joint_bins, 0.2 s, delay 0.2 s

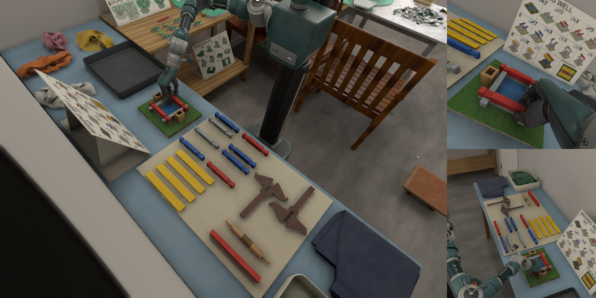R joints 59 81 -77 115 59 -40 51, 495 -284 53, 0 23 -97, 100 -2 -1, 5, tips 15 32 125, 15 60 126, 7 44 72, -10 40 64, -21 39 58. Torso joints 638. Base. Camera 958 439 835, -44 -36 -82, -70 72 6

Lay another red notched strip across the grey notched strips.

128 128 128 128 128 128 128 32 128 127 128 127 130 128 128 128 128 128 128 128 128 128 128 128 128 128 128
